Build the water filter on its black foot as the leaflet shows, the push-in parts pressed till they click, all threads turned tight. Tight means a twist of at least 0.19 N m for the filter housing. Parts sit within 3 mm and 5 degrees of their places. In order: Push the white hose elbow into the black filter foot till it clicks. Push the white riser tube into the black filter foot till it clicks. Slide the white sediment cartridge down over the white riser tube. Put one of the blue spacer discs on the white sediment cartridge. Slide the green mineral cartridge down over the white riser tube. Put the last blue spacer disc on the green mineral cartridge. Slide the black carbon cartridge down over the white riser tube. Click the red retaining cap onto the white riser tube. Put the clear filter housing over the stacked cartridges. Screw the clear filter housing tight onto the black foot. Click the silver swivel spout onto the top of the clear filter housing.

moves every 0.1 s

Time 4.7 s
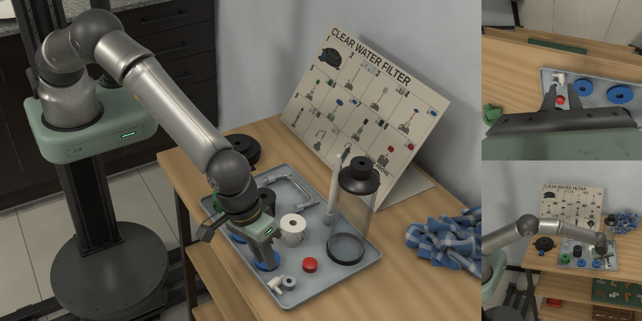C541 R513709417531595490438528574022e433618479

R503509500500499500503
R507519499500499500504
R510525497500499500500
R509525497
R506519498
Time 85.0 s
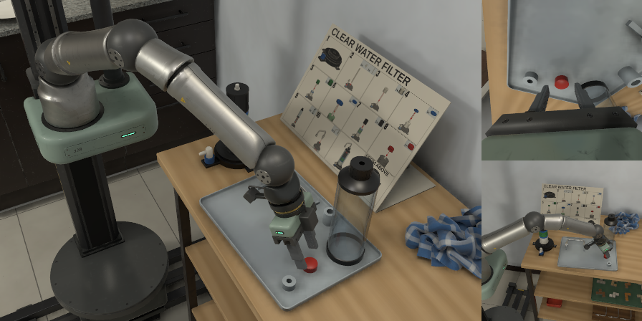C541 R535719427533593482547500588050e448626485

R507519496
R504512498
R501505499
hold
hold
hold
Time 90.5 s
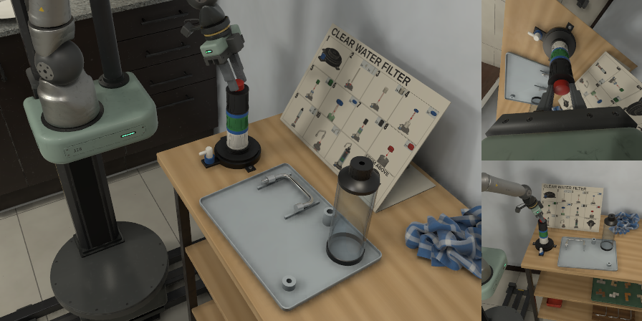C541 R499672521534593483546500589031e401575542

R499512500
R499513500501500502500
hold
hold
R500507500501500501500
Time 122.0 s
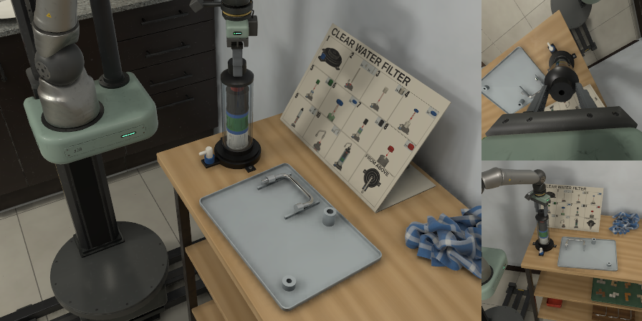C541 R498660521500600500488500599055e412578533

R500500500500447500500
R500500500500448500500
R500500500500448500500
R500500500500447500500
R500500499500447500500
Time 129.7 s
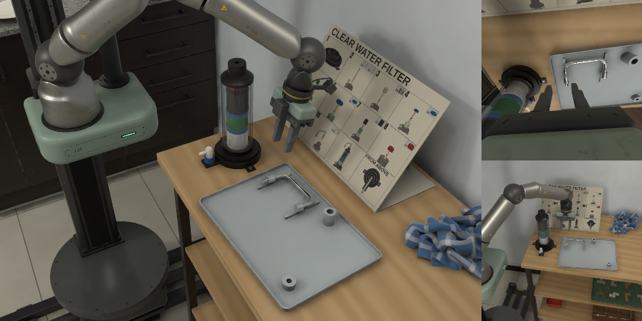C541 R524702497479597488550500413038e456606523

R492526483
R495517491500499501500
R497509497
R499505499
hold
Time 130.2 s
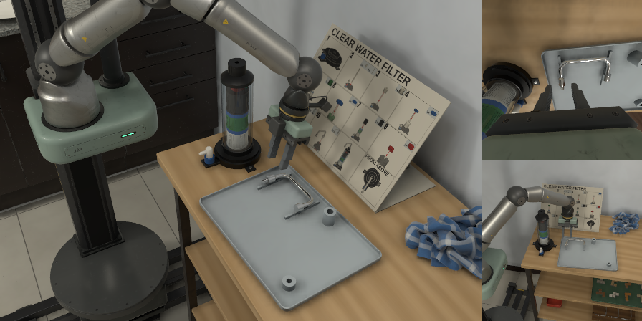C541 R522709493478597487552500414038e458610521

R500500500
R500500500
hold
R500502500
R497509499
R495518498
R494524496
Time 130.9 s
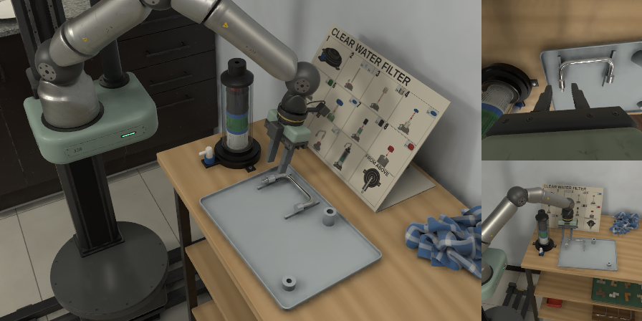C541 R521713492478597487552500414038e458611520

R494526496
R495520497500499500500
R496513499
hold
R500501499
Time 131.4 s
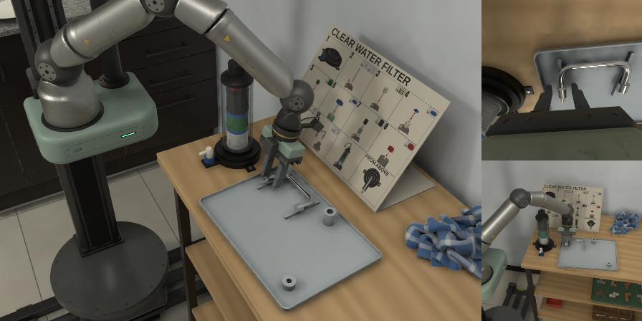C541 R518722491478597487552500415038e460613519

hold
hold
R500500500500500500462
hold
hold
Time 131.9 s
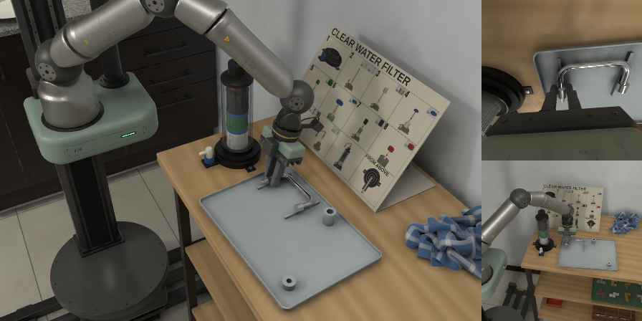C541 R518722491478597487552500415017e460614519

hold
hold
hold
R500489500
R500478501500498500500
R501468501499491500500e487484501
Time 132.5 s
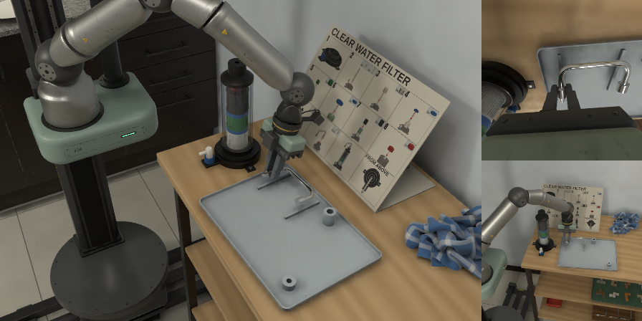C541 R518716491478597486555500417017e459611520

R501463500499483501500e484481502
R501463499498476501500
R502466500497470501500
R503469501497467503500
R503471501496466504500
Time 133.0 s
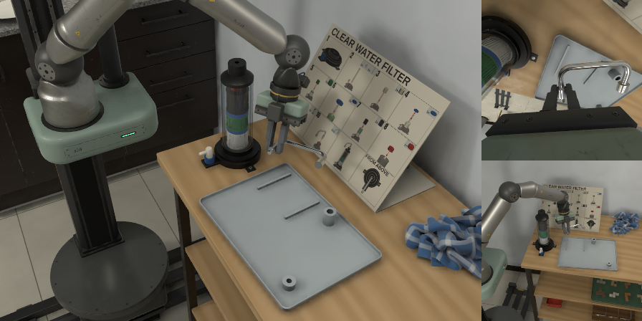C541 R520697491486595472590500456017e449600523

R503472501495466505500
R503472501494467506500
R503472501493467507500
R503472502493467509500
R503472503492468510500
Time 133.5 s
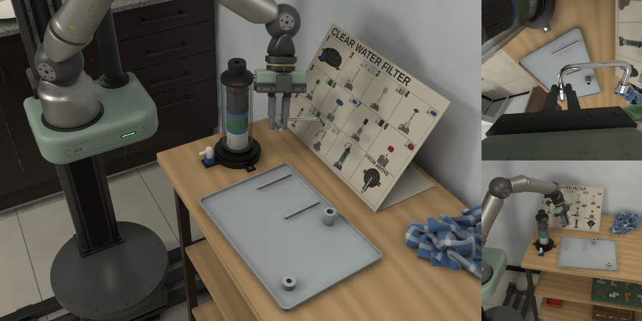C541 R521681492498589455598512518017e441593527

R503472503491469510500
R503472504491469511500
R503472504490470512500
R503472505489470513500
R503471506488471514500
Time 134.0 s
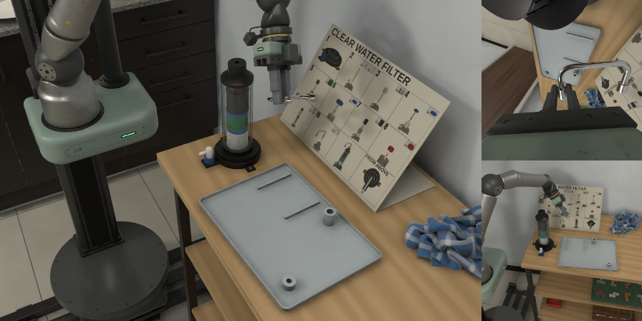C541 R523665494509580440566540564017e434587531

R503472506488472515500
R503473507487472516500
R502472508486473517500
R502472509486474518500
R503473509485475518500
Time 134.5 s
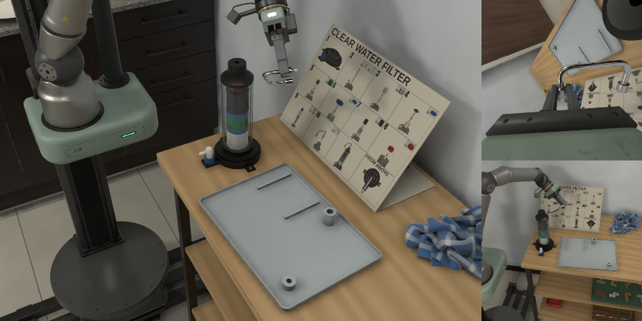C541 R524650499520567429511571570017e427583535

R502473510484476518500
R501473512483477519500
R499474513483478520500
R498475514482479521500
R497476515481480521500
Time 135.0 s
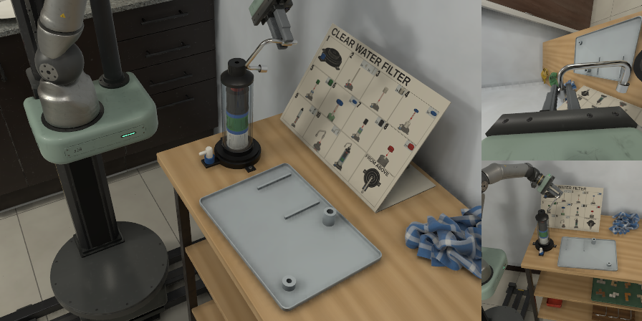C541 R524635506530551420456582536017e421580540

R494480517481481521500
R490484519481482522500
R486490519480483523500
R482497517479485523500
R480504514478486523500
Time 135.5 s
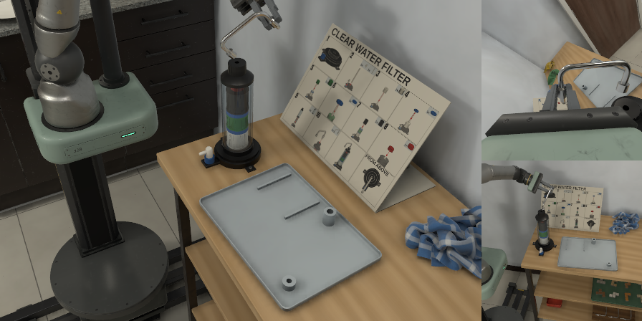C541 R517629516539534414420559487017e413577544

R480509511478487523500
R480514508478489523500
R478518507478490523500
R475524504480492521500
R474528502483494518500
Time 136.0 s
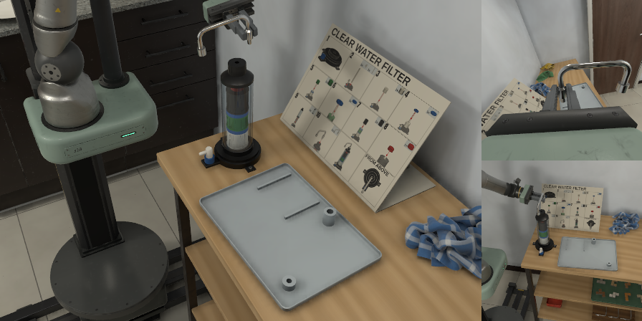C541 R504639519545516412411509456017e409576546

R481525501489496511500
R488518500495499505500
R494511500
R497507500
hold
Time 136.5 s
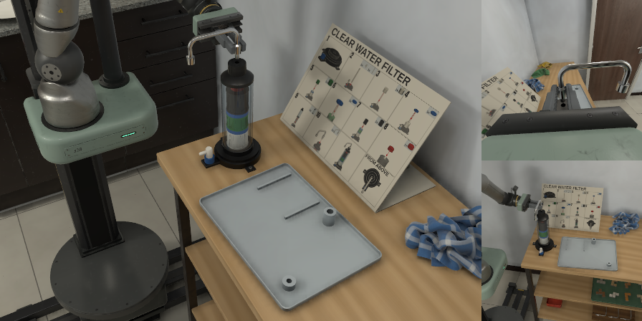C541 R499647519546513412411499453017e412577546

hold
hold
R500504500501500500500
R500508500
R500509500501500500500
R500506500
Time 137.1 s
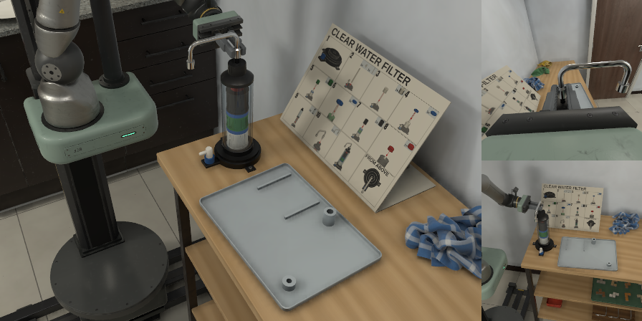C541 R499650519546514412411500454017e414577546

R500503500
hold
hold
hold
R500503500
R500507500
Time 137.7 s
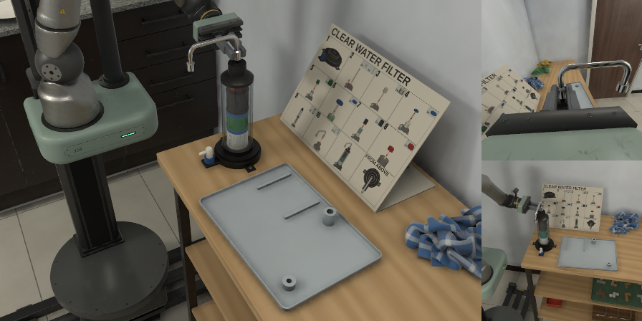C541 R499651519546514412411500454017e415578546

R500509500
R500509500501500501500
R500509500502500502500
R500512500503500502500
hold
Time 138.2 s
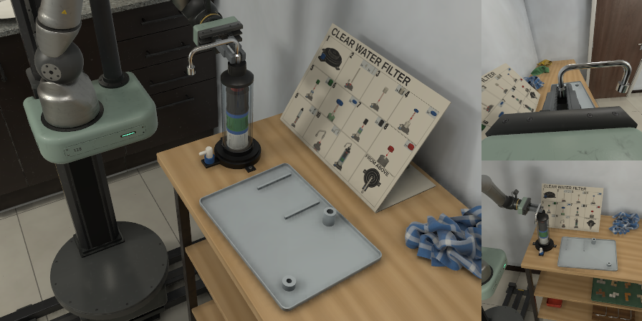C541 R499653520546513412411501454017e417578546

R500511500
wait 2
R500506500502500502500
R500502500501500501500
R500500500
R500499500500500501500
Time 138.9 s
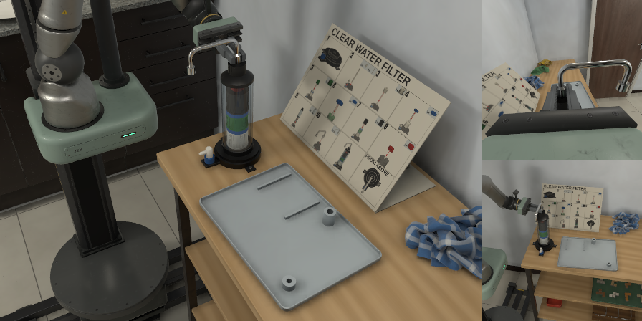C541 R499653520546514412411500454017e417579546

hold
hold
hold
hold
R500500500500500500510
R500500500500500500509
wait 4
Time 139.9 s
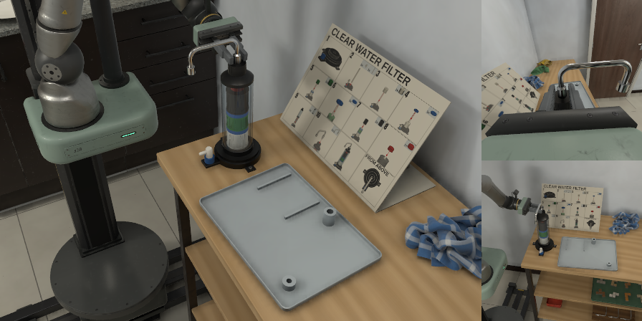C541 R499653520546514412411500454026e417578546

R495498508500500500513
R490495518500500500540
R487489525500500500532
R486483526500500500531
R488478523
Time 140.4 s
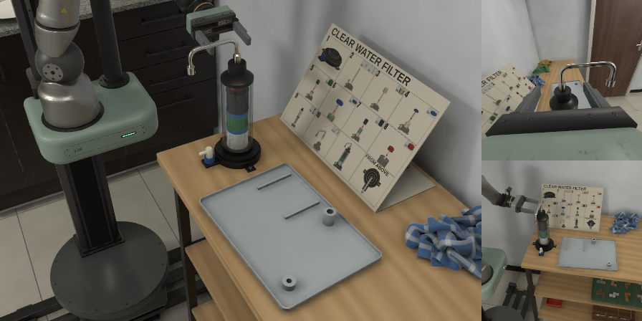C541 R494649529546514412412500453097e411577548

R491476517500500500503
R494481510
R497488505
R500494502
R500498501
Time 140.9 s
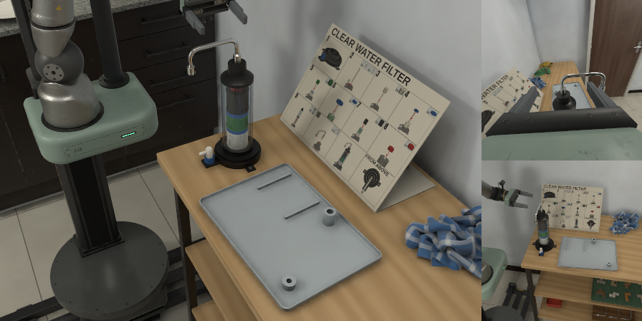C541 R491640535546514412412500453100e404575549

hold
hold
hold
hold
hold
